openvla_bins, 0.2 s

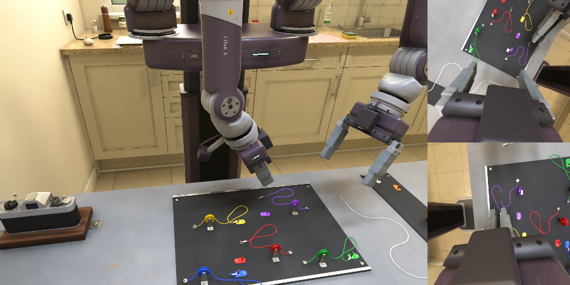R 116 78 628, 45 69 57, 26 51 -82, 11. L 272 48 562, -44 86 25, -46 -46 76, 94. Base. Camera 454, 1 -86 -52

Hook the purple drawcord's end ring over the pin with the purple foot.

133 131 132 128 124 126 31 152 115 139 130 125 123 254 128 128 128
